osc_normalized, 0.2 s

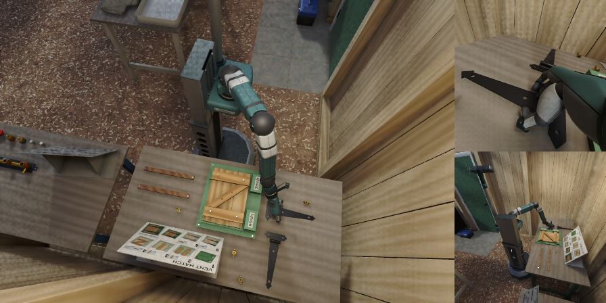R 484 -484 842, 50 4 -87, 8 -100 0, 31, tips 16 15 107, 16 78 107, 7 44 74. Base. Camera 268 -759 2198, -11 37 -92, 96 27 -1

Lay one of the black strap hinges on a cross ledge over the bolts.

[0.002, -0.001, -0.005, 0.000, 0.000, 0.000, 0.36, 0.000, 0.000, 0.000, 0.000, 0.000, 0.000, 0.000, 0.000, 0.000, 0.000, 0.000, 0.000]
